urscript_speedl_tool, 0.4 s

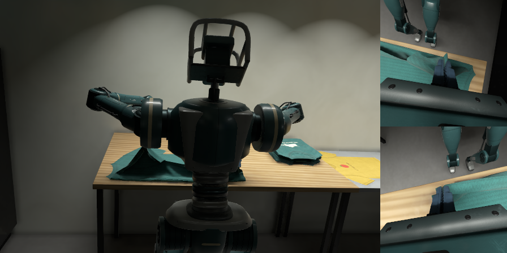R 280 602 1452, 5 85 -52, -100 0 -10, 3. L -183 513 1429, 5 86 -51, -99 0 -11, 4. Base. Camera 695, 2 28 96, 100 -7 0

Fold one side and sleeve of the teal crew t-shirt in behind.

speedl(in_tool([0.064, 0.000, 0.040, 0.00, 0.00, 0.00]), a=5) # right
rq_move(255) # right
speedl(in_tool([0.064, 0.001, 0.038, 0.01, 0.03, 0.00]), a=5) # left
rq_move(255) # left
set_base([0.076, 0.000, 0.001])
